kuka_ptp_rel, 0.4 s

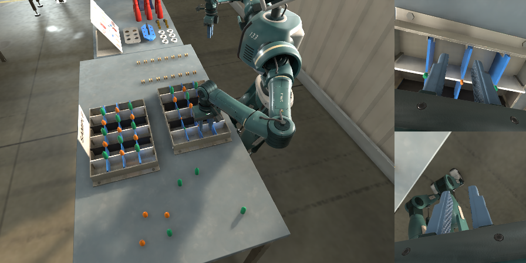R joints 117 97 -105 138 -83 101 64, 267 -358 171, 0 0 -100, -38 -93 0, 24. L joints 62 80 -64 129 -95 91 -28, 334 322 106, 0 0 -100, 97 25 0, 32. Torso joints 411. Base. Camera 398 1015 898, -3 -65 -76, -100 4 0

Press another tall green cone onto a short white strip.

L: PTP_REL {A1 -3.62, A2 18.12, A3 -0.93, A4 -3.06, A5 4.88, A6 -9.26, A7 -19.07}
